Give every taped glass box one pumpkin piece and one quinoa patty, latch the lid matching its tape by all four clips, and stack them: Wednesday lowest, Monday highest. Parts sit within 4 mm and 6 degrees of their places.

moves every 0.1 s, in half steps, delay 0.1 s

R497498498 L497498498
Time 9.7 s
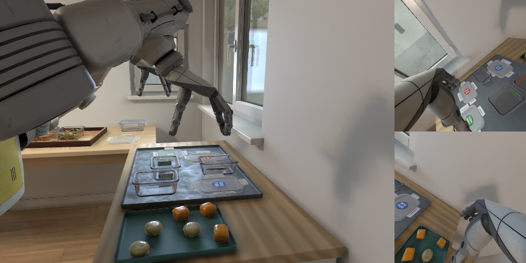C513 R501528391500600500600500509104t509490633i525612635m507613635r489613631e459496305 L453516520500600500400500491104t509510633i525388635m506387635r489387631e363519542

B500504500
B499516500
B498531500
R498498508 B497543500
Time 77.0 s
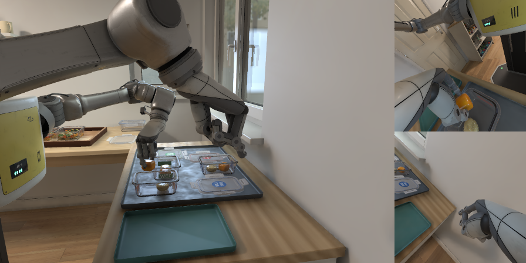C513 R507531349500600500593500538000t527585603i531614634m505543570r489540563e417510288 L457569450500600500535500594019t514475634i516427635m507453573r489455565e426516549

L494500506
hold
hold
hold
L499514502
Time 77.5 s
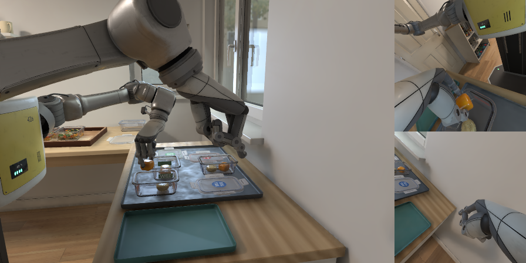C513 R508531349500600500593500538000t527585603i531614634m505543570r489540563e417510288 L457569451500600500536500593019t514475634i516427635m507453573r489455565e426516549

L499532502t500495499i501505499
L498552503t499495499
L496566502t500495499
L497566501t500495500e506532499
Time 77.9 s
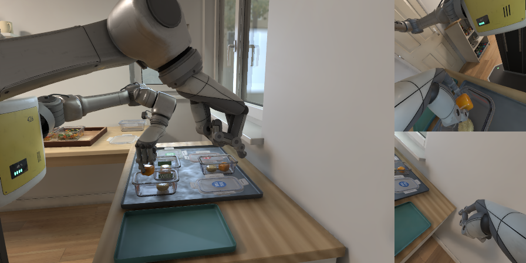C513 R508531349500600500593500538000t527585603i531614634m505543570r489540563e417510288 L457578451499600500536500593019t514475634i516427635m507453573r489455565e427522549

L497552501t500496500
L499530502t500495499
L496516502t500496499i501504499
L499506502t500499500i500501500
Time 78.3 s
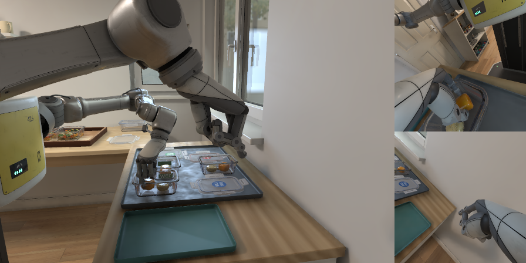C513 R508531349500600500593500538000t527585603i531614634m505543570r489540563e417510288 L457588451499600500536500593019t514475634i516427635m507453573r489455565e428526549

L499504502t500501500i500499500
hold
Lt500501500i500499500
Lt500501500i500499500
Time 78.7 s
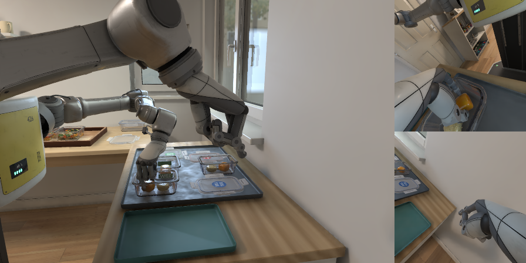C513 R508531349500600500593500538000t527585603i531614634m505543570r489540563e417510288 L457589451500600500536500593022t514477634i516425636m507453573r489455565e428526549

Lt500503500i500497500
Lt499505500i500494500m500500502r500500502
L497488501t500503500m500500505r500501504
L497470501t500501500m500500505r500501505
L497444501m500500504
L497418501r500500502
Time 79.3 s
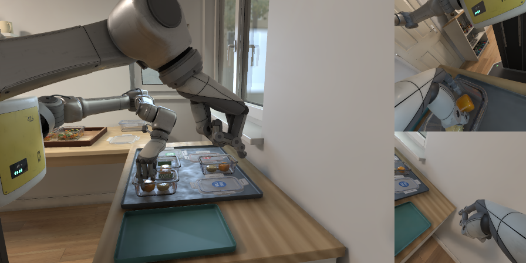C513 R508531349500600500593500538000t527585603i531614634m505543570r489540563e417510288 L457584451500600500536500593028t513481634i516419636m507453578r489457569e427523549

L497414501m499500502e499456494
L499432502500500500500r500500501e499464494
L499460502e501482494
L499484502e503496495
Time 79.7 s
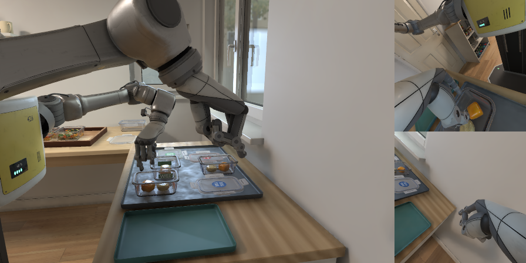C513 R507531348500600500593500538000t527585603i531614634m505543570r489540563e417510288 L457569451500600500536500593028t513480634i516419636m506453580r489456571e426516549

Le501498498
hold
L497498501
Lt500497500i500496500m500500501
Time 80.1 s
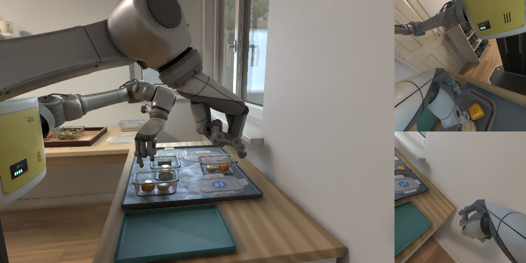C513 R508531349500600500593500538000t527585603i531614634m505543570r489540563e417510288 L457568451500600500536500593028t513480634i517419636m506453580r489456571e426515549

Lt504477500i501482499m500499515r500501507
Lt509448491i503455490m498468549r498491536
Lt514429474i508439475m497412547r495447557
Lt513440468i510451473m499392513r492399532
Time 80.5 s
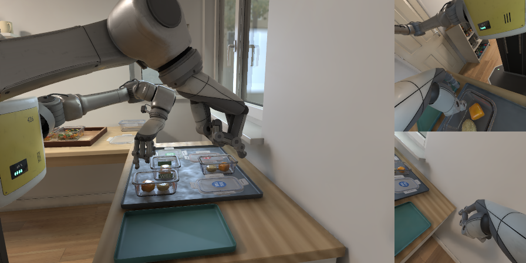C513 R508531349500600500593500538000t527585603i531614634m505543570r489540563e417510288 L457568451500600500536500593020t522431627i520372626m504417633r487444613e426515549

Lt508467477i509475481m501422483r494400493
Lt502490491i505491491m501470482
Li502498498m500495495
Lt499503501i501506507m500528516r501507505
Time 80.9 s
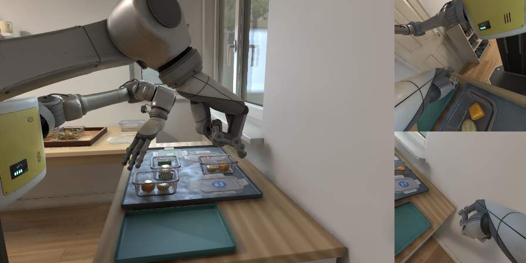C513 R508531349500600500593500538000t527585603i531614634m505543570r489540563e417510288 L457568451500600500536500593039t529399605i529346606m505341617r481345607e426515549

Lt499506501i502521518m501586513r504558524
Lt498510499i502526520m501609469r507604498
Lt498511498i502520513m501577439r507595451
Lt499510498i501511506m500527448r504550438
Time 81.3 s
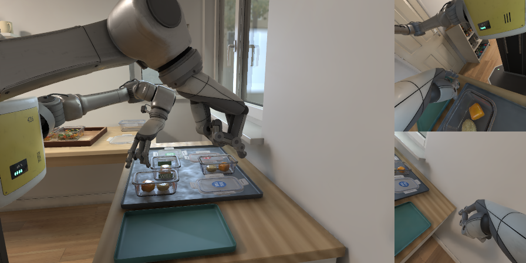C513 R508531349500600500593500538000t527585603i531614634m505543570r489540563e417510288 L457568451500600500536500593000t528408604i531372627m506455595r488451604e426515549

Lt499505498i500509504
Lt500502497
Lt500502500r500499494
R495502511498498499500 L505498503500496500500m501500497
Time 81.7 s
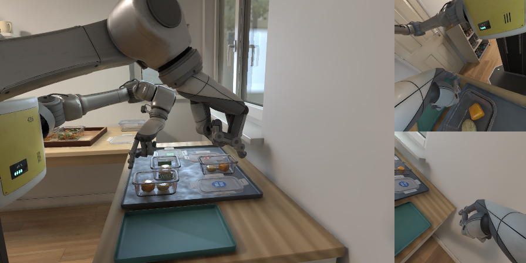C513 R508531349500600500593500538000t527585603i531614634m505543570r489540563e417510288 L457568451500600500536500593000t528414601i531381631m505458575r489460566e426515549

R493510526498496499500 L517496503501490498500
R491522553497490501500 L535496508504482498500
R487536579497484501500 L554496512506472499500
R485544594496480500500 L566498515506464499500m500500497
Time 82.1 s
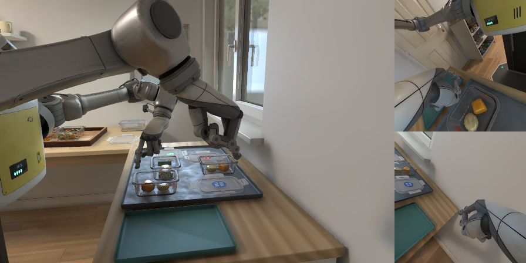C513 R506536359500600499590501544000t527585602i531614634m505543570r489540563e422513290 L464567452500600503524497597000t527414601i531381631m506458574r489460564e426514548

R483546600496480500500 L570498515506462499500
R482546602496480500500 L570500515507462500500e512488484
R481546599496480500500 L572502514507462500500e514488481
R481546599496480500500 L572502514507462500500m500500497e515490479
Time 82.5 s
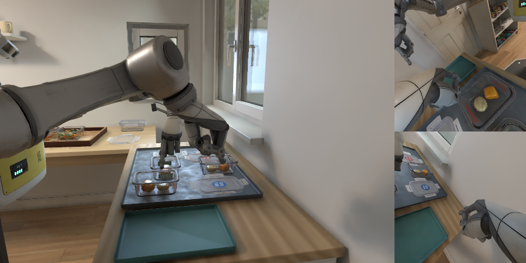C513 R503547380500600495582503557000t527585602i531614634m505543570r489540563e432518298 L480568455498600507496493600000t527414602i531381631m505457573r489460564e428512545

R481548599497480501500 L572504514507462500500
R483546600498480499500e552528553 L572506514506462499500
R483546600497480498500e551528558 L570510512506464499500m501500497
R481546599497480498500e550526564 L570510515507464500500
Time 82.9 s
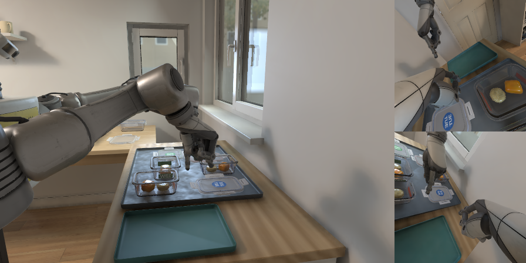C513 R500557401502600492573505569000t527585602i531614634m505543570r489540563e443523309 L496569458494599511469488594000t527414602i531381631m505457571r489460564e432511540

R481546599497480498500 L572512514506462501500
R482546597497480498500 L572514514506462501500m500500498
R482546597497480498500 L573516515506462501500
R481548599498478499500 L572518514505462503500
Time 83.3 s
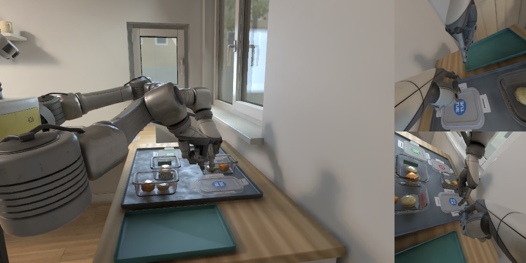C513 R496568422504599489562507578000t527585602i531614634m505543570r489540563e453529324 L511573461488598513444483581000t527414602i531381631m506457571r489460564e437512533

R481546599499478497500 L572520514505462503500e533508447
R481546596498480496500 L572522514505462503500
R482544594498480496500 L572522514506464501500
R485540582498484496500 L561520512506468501500
